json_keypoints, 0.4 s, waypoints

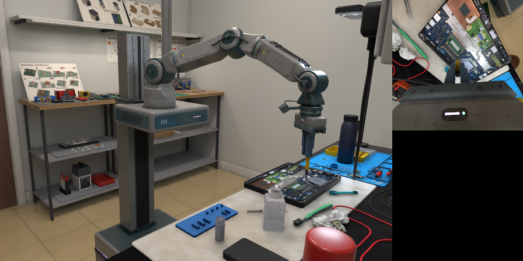R 746 63 130, 2 1 -100, -82 57 -1, 10. Base. Camera 1150 -848 409, -69 69 -23, 70 71 2
{"arm": {"points": [743.4, 61.8, 250.1, 758.4, 54.1, 130.3, 733.4, 71.3, 129.9]}, "base": [0.0, 0.0, 0.000]}

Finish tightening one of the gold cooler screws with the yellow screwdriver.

{"arm": {"points": [742.2, 65.3, 247.5, 744.8, 55.9, 127.5, 743.1, 75.8, 127.5]}}
